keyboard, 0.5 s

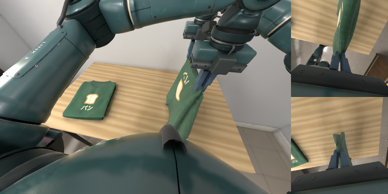R 206 217 427, 0 100 0, 98 0 -20, 8. L 169 209 217, 0 100 -1, 98 0 -19, 7. Base. Head 12 50. Camera 577, 0 77 64, 100 0 0

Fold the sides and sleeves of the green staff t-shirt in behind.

R> d4 r20 e3 j1 x1 L> a9 r21 w3 e3 x1
